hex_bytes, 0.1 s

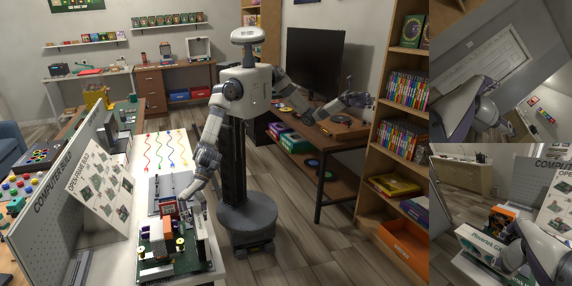R -118 630 715, 14 85 -51, -93 -7 -36, 32, tips 16 11 124, 22 59 127, 3 56 126, -12 53 122, -28 50 110. L 586 378 1145, -73 -17 -66, -68 19 71, 96, tips 15 12 123, 21 -106 124, 4 -106 125, -13 -107 122, -28 -104 102. Base. Camera 740, -3 43 90, 100 8 0

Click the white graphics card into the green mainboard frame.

80880580680E7E9807D2E800800800800800800800800800800800800800800800800800800800800800000800800800800800800800800800800800800800800800800800800
